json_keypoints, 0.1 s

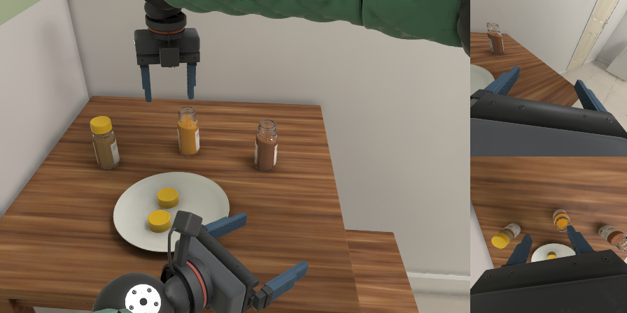R 1097 -303 893, 7 0 -100, -47 -88 -4, 70. L 740 -221 825, 0 -98 -18, -100 0 0, 110. Camera 472 75 1266, 61 -53 -59, -66 -76 1
{"right": {"points": [1087.9, -303.1, 1012.9, 1117.7, -262.8, 894.9, 1075.5, -342.6, 891.5]}, "left": {"points": [739.9, -102.6, 845.8, 674.5, -220.5, 824.6, 804.5, -220.9, 824.9]}}

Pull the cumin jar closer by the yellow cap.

{"right": {"points": [1099.4, -250.0, 1013.1, 1132.7, -205.8, 897.4, 1106.9, -292.2, 892.3]}, "left": {"points": [740.5, -102.6, 845.5, 675.2, -220.6, 824.3, 805.2, -221.0, 824.7]}}
